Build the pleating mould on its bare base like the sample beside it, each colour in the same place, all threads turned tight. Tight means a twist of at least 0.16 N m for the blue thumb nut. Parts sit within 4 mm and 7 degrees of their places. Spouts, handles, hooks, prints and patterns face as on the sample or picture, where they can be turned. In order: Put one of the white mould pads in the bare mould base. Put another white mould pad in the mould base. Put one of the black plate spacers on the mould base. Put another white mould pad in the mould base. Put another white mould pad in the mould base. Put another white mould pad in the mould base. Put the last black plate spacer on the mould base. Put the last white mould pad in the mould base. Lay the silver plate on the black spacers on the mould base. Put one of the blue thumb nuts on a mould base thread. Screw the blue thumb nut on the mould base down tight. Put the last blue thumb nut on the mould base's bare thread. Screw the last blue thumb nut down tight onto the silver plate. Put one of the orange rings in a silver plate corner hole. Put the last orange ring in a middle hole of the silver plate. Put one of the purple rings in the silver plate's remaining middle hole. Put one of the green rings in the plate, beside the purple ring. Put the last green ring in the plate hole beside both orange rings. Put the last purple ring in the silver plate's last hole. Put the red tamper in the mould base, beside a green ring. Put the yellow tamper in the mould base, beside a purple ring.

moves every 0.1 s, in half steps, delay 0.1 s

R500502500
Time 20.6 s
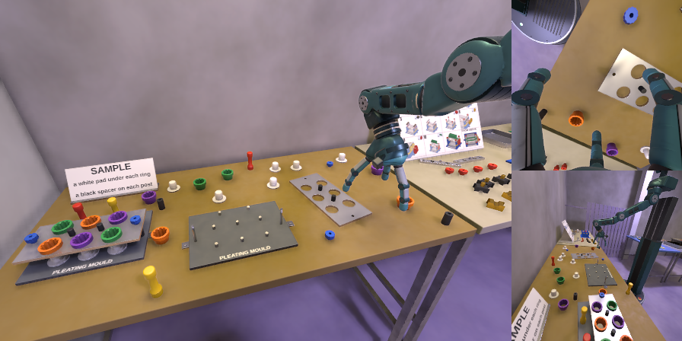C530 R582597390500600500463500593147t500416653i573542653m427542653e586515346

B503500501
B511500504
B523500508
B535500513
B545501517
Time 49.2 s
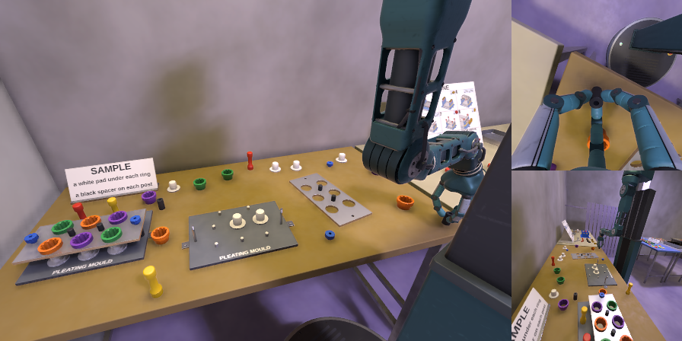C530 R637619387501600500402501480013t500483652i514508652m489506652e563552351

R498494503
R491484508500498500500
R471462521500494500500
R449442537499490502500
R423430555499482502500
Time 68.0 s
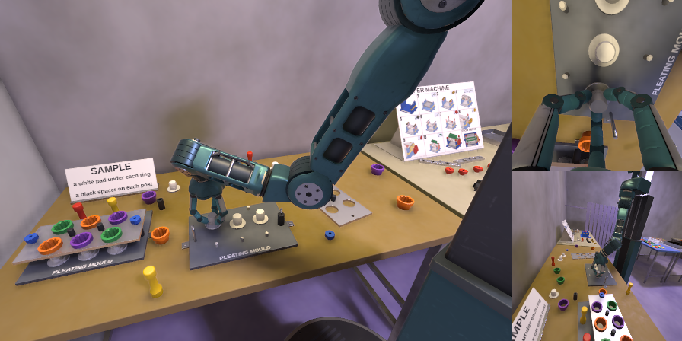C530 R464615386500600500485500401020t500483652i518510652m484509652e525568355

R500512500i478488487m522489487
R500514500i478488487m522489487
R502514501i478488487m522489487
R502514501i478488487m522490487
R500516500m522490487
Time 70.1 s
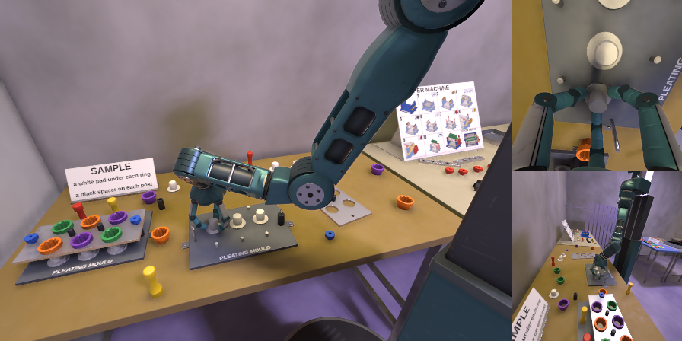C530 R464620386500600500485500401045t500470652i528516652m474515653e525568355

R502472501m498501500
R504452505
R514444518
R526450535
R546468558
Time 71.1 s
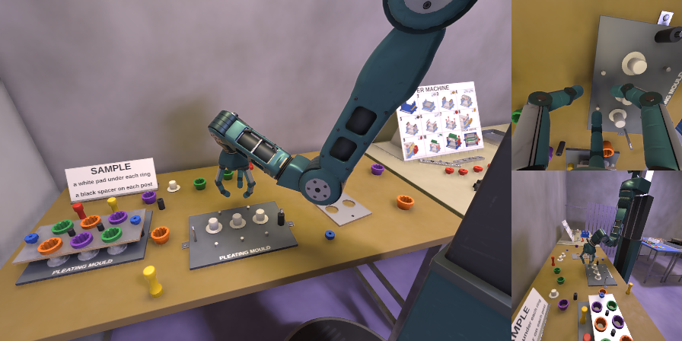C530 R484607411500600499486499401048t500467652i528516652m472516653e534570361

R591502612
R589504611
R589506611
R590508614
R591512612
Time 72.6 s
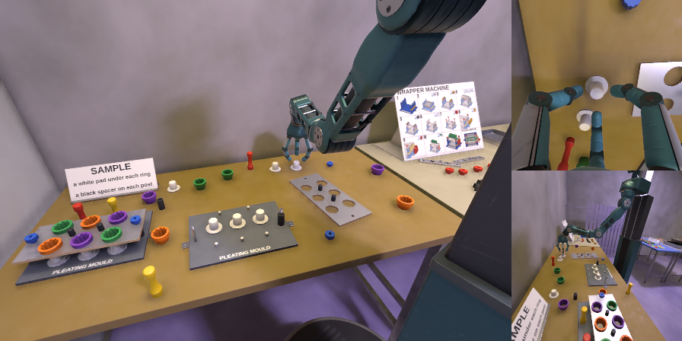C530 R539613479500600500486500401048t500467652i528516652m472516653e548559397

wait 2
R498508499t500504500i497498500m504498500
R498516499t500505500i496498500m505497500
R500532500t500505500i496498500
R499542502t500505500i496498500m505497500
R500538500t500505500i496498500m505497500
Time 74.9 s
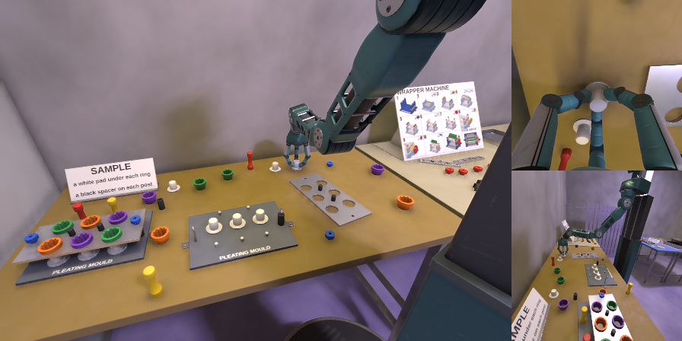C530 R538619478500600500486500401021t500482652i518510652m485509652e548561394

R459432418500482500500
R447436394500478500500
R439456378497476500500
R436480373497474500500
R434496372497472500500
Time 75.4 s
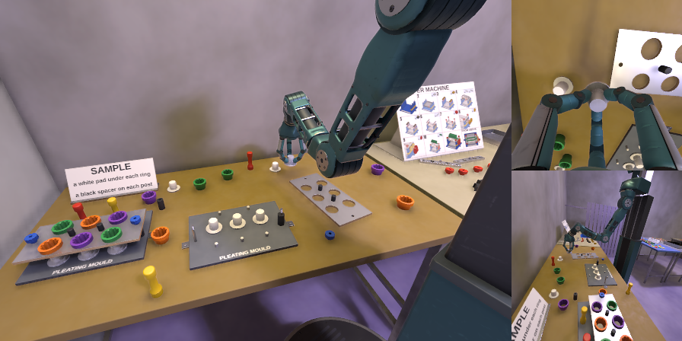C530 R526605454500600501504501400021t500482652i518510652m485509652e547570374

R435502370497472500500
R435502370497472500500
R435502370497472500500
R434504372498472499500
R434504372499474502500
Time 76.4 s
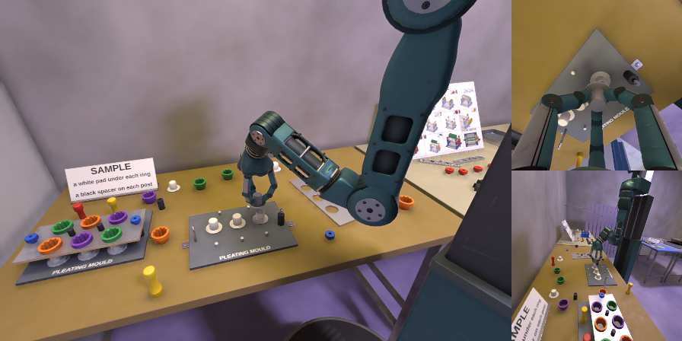C530 R495605392500600501548500412021t500482652i518510652m485509652e557575348

R457548414499482502500
R470542444499488502500
R483528469
R493516487
hold
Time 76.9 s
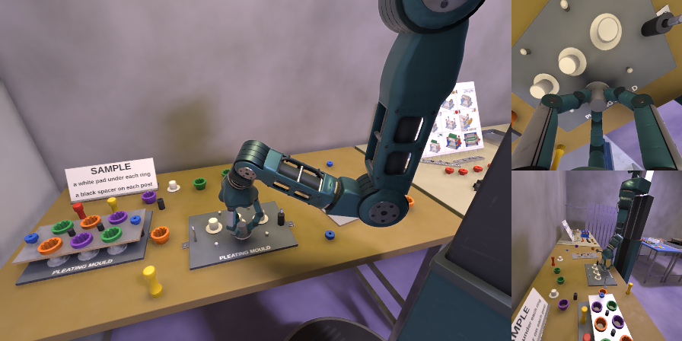C530 R485614373500600500559500419021t500482652i518510652m485509652e558575348

hold
hold
R500500500500498500500
hold
R500502500
hold
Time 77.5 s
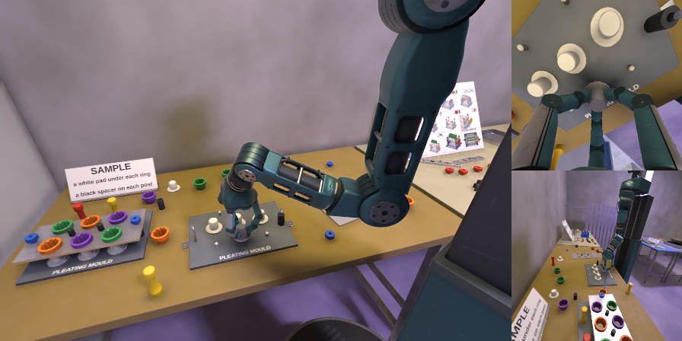C530 R485614372500600500560500420021t500482652i518510652m485509652e558575348

hold
R500506500
R500508500
R500512500
R502514501
R503514500
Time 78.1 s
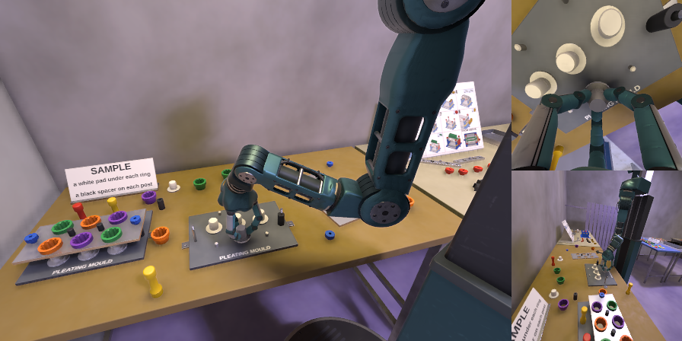C530 R485616372500600500560500420021t500482652i518510652m485509652e559575348

R501514498
R500514500
R500514500
R500514500
R500514500
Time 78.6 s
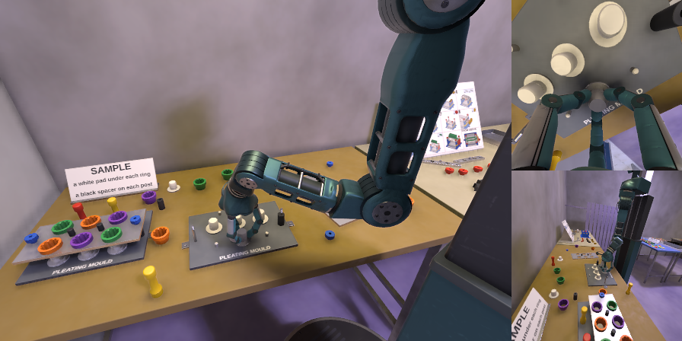C530 R485619372500600500560500420021t500482652i518510652m485509652e560575348

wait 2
R500504500t500511495i485492493m516492492
Rt500503499i495497498m505497498
Rt500499500i501500500m499500500
Rt500499500m499501500
Rt500498500i501501500m499501500
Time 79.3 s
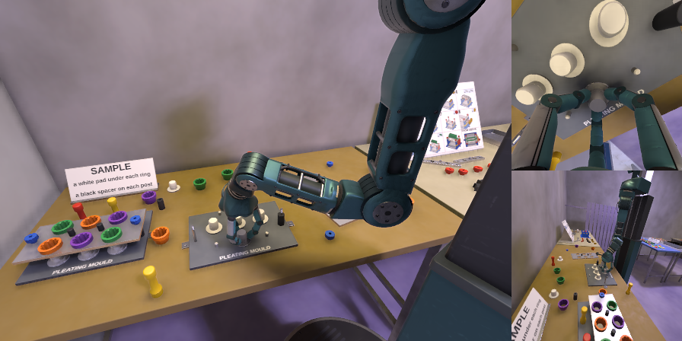C530 R485620372500600500560500420024t500480652i519511652m483510653e560575348

Rt500498500i502501500m498501500
R500502500t500493500i506503500m493504500
R500498500t500489500i510506500m489506500
R500494500t500490500i508504500
R502476504i504502500
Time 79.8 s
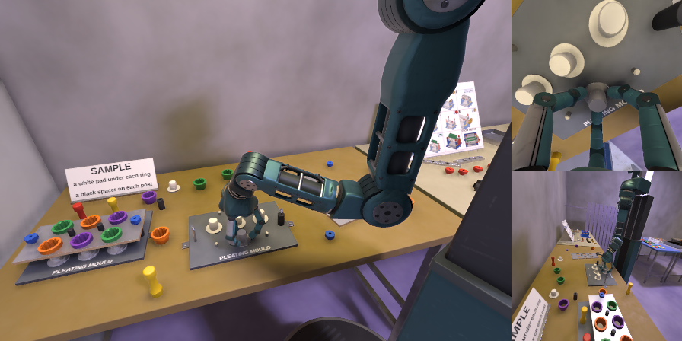C530 R485619372500600500560500420041t500471652i526515652m476514653e560575348

R503450510500502500500
R508430529500506500500
R514424554500510500500
R524436584500514500500
R533458608498518499500
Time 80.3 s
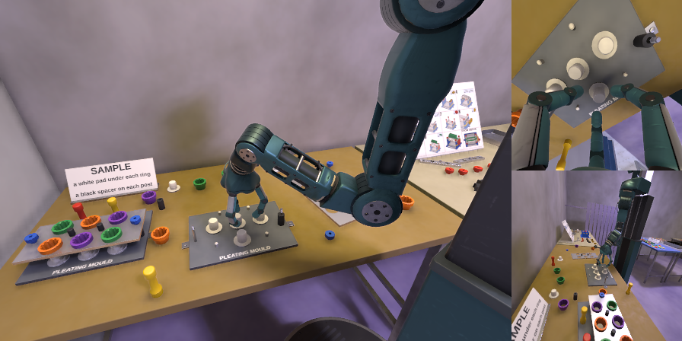C530 R488603382499600500554500416048t500468652i528516652m472516653e555575349

R537480626501520498500
R540494636501522498500
R541502637501522498500
R540504639501524498500
R540506639503524500500
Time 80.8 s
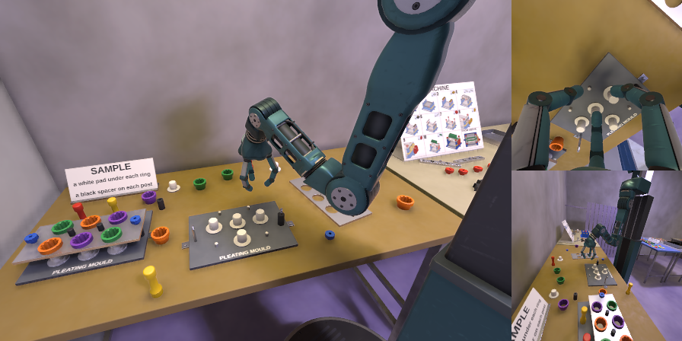C530 R498600416500600499537499407048t500468652i528516652m472516653e546573359

R540508639503524500500
R540516639503522500500
R540526639502522501500
R540536639502524501500
R538542635503524500500
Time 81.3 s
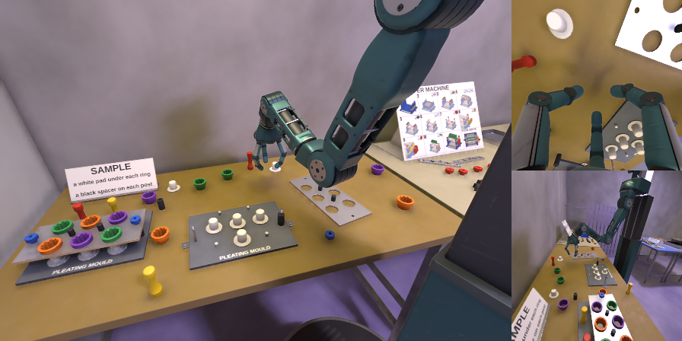C530 R509605452499600499517499402048t500468652i528516652m472516653e541567379

R534544624501522498500
R529540607503518500500
R521532581503514500500
R514522551503508500500
R503512525503504500500
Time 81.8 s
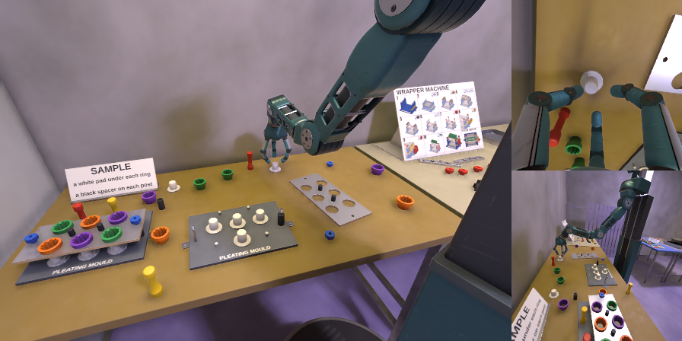C530 R517613476500600499503499400048t500468652i528516652m472516653e540557397

hold
R498504503
R498504499
hold
hold
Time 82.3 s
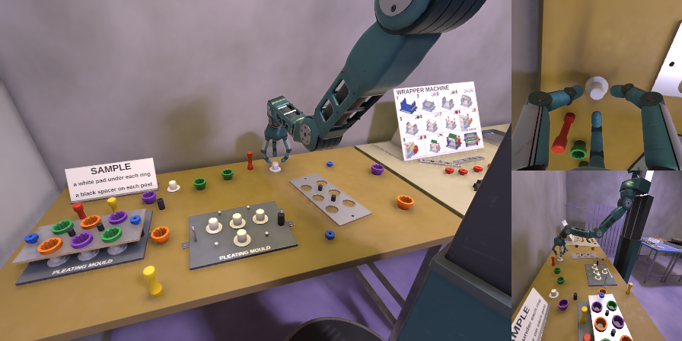C530 R517613477500600500502500400048t500468652i528516652m472516653e539557397

R500502500
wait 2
R500508500t500505500i496498500m505497500
R500518500
R500532500
R497542500t500504500i496498500m505497499
R497538500t500504500m505497499
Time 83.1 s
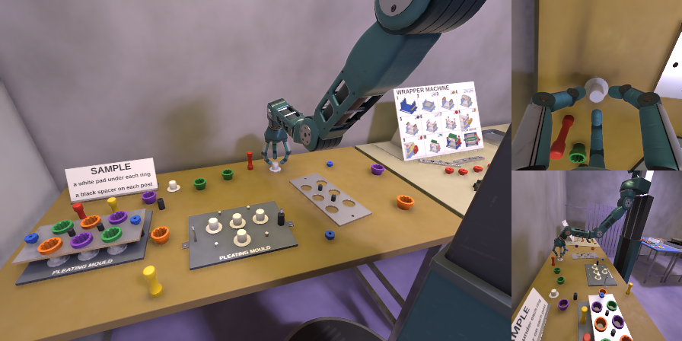C530 R517618477500600500502500400039t500472652i525514652m476514653e539557398

R499526502t500504500i496498500m505497500
R500512500t500504500i496498500
R501506498t500504500i496498500m504498500
Rt500504500i496498500m504498500
Rt500504500i496498500m504497500
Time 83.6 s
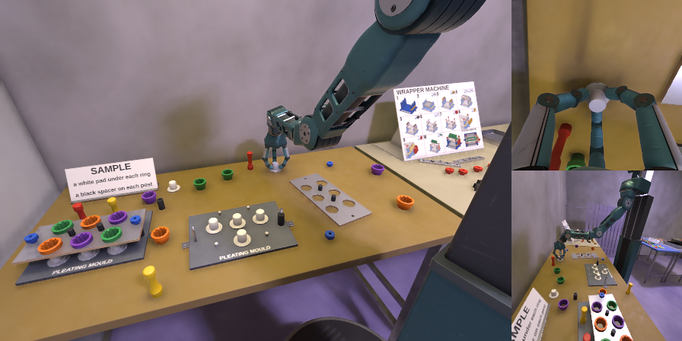C530 R516622477500600500502500400026t500479652i520511652m482510652e539557398

Rt500499500i496498500m500500499
Rt500505498i493496497m508496496
Rt500512494i485492492m516491491
Rt500516493i483490490m519489490
Rt500512494i487492492m515491492
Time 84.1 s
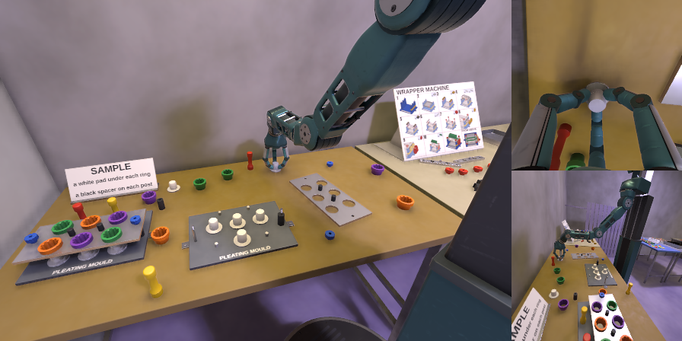C530 R516622477500600500502500400021t500481652i517510652m484509652e539557398

Rt500511495
R500500500
R498494496m514492492
R493484490
R483462469i486492493m515491492
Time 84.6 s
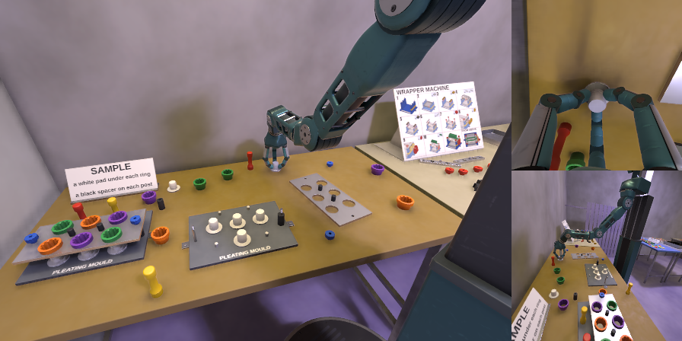C530 R516620476500600500502500400021t500481652i517510651m484509652e539557397

R472440448
R460432417t500513494i484491492m516490491
R451436392t500515493i482490490m518489489
R450458374t500516492i481489489m520488488
R455480365m520488488
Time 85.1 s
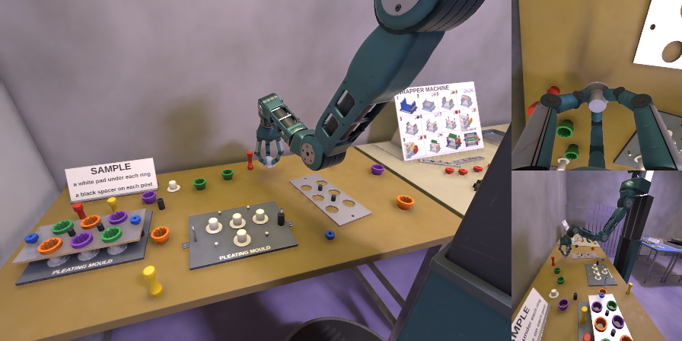C530 R506605454500600501503501400021t500481652i517510651m484509652e538566381

R461496360
R470500359
R478504357
R485504355
R493504354
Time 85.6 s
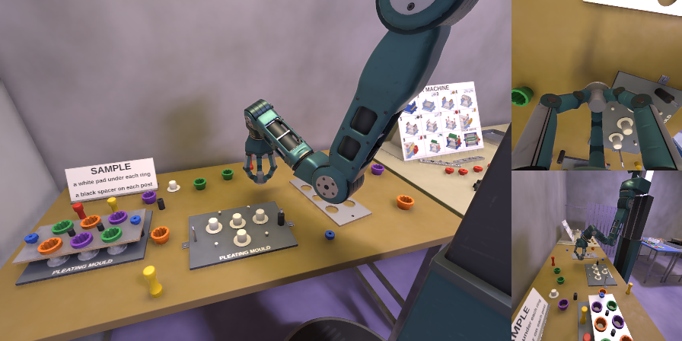C530 R499604418500600501502501400021t500481652i517510651m484509652e544573360

R500506354
R510516359
R516528367
R518542388
R515550414
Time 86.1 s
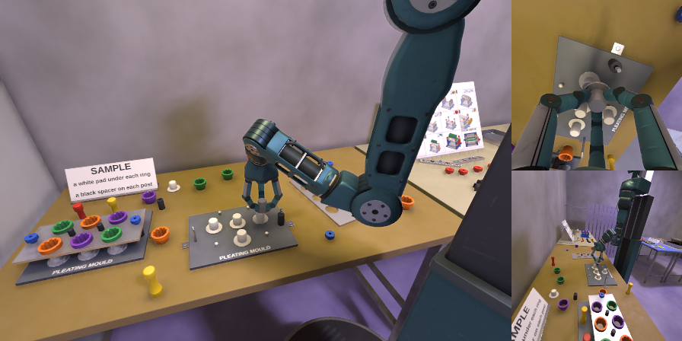C530 R501609384500600501503501400021t500481652i517510651m484509652e560575347

R511542446
R506530472
R501516488
hold
hold
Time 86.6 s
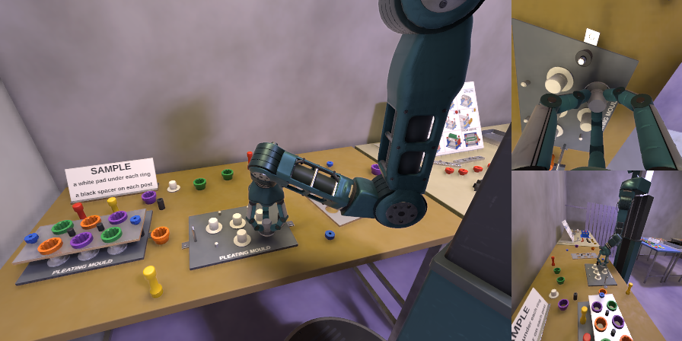C530 R503615376500600500502500400021t500481652i517510651m484509652e566574346

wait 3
R499506502
R499510502
R500512500
R501512498
R501514498
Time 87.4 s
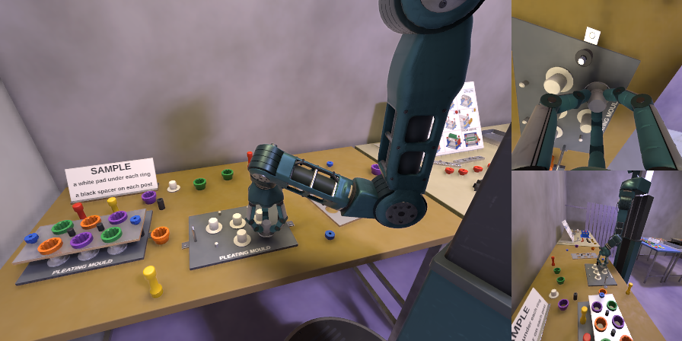C530 R503616377500600500502500400021t500481652i517510651m484509652e566574346

R500514500
R500514500
R500514500
R500514500
R500512500
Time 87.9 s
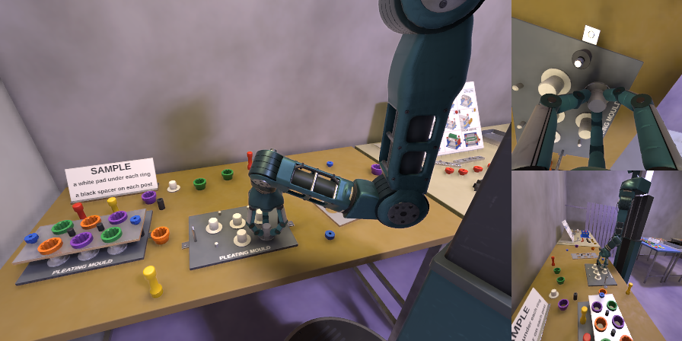C530 R503619377500600500502500400021t500481652i517510651m484509652e567574346

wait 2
R500504500t500511495i486492493m514491493
R500502500t500503498i496497498m504497498
Rt500499500i501500500m499500500
Rt500499500i501501500m499501500
Rt500499500i501501500m499501500
Rt500498500i502501500m498501500
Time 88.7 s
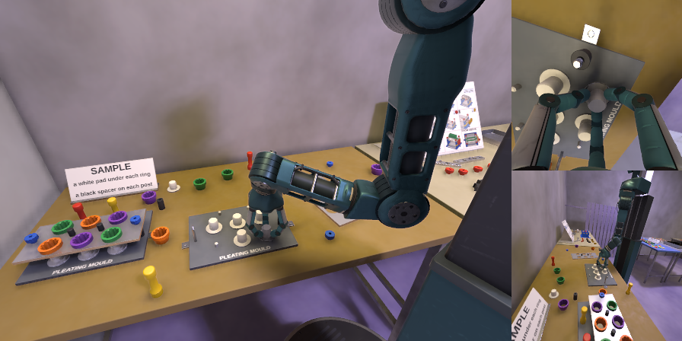C530 R503620377500600500502500400026t500479652i519511652m482510652e567574346

Rt500493500i506503500m493504500
R500498500t500489500i509505500m489506500
R500490500m491505500
R500470500
R500448500t500498501
R499442502
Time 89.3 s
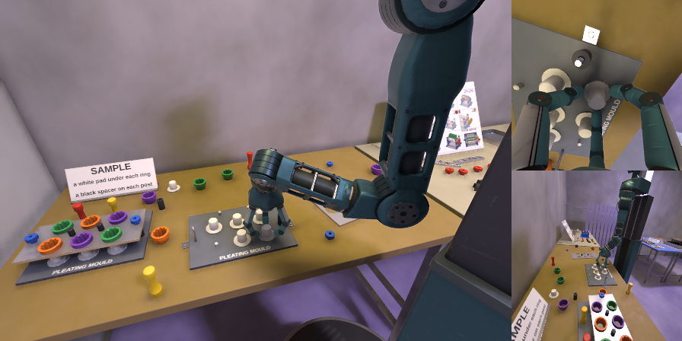C530 R503617376500600500502500400047t500468652i528516652m473516652e566574346

R499456502
R500478500i500500501
R500492500
hold
hold
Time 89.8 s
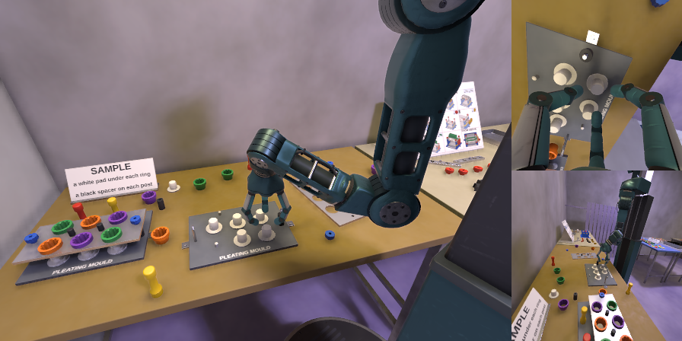C530 R503607377500600500502500400048t500467653i529517653m472516652e563575347

hold
B500500503
B500500511
B500500524
B500500538
B500500550
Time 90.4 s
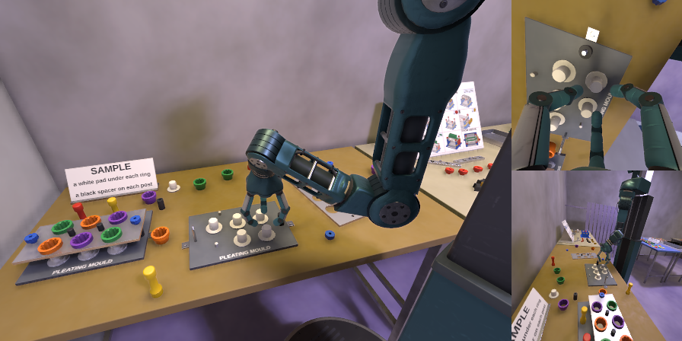C530 R501607375500600500505500400048t500467653i528516653m472516652e563575347

R500502497 B500500560
B500500568
B500500575
B500500579
R500502500500498500500 B500500581
